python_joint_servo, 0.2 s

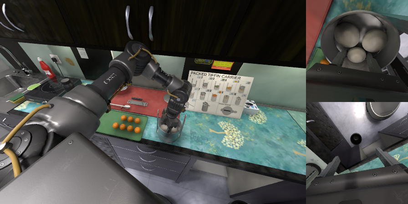R joints -5 132 -6 120 -57 30 128, 355 -524 327, 0 0 -100, 0 100 0, 110. L joints 98 15 -124 98 -67 11 -51, 476 186 79, -16 14 -98, -67 -74 0, 60. Torso joints 803. Base. Head 33 44. Camera 119 44 663, 61 39 -69, 54 -84 0
right.servo_j([-0.085, 2.305, -0.103, 2.087, -0.998, 0.526, 2.238])
right.gripper.move(0.110)
left.servo_j([1.707, 0.258, -2.159, 1.715, -1.174, 0.188, -0.892])
left.gripper.move(0.060)
torso.move(0.803)
base.move(0.000, 0.000, 0.000)
head.move(0.570, 0.768)

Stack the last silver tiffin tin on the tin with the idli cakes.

left.servo_j([1.725, 0.264, -2.150, 1.731, -1.185, 0.200, -0.886])
